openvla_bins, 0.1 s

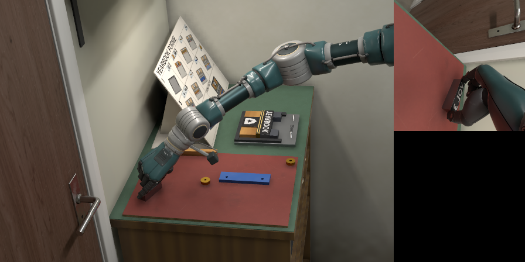R -127 154 1805, -33 58 74, -60 47 -64, 42, tips 14 9 125, 15 88 128, 6 43 68, -10 40 60, -21 39 55. Base. Camera 1096, -9 -85 -52

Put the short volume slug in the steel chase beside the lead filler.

127 124 126 128 128 128 71 128 127 128 128 128 128 128 128 127 128 128 127 128 128 127 128 128 128
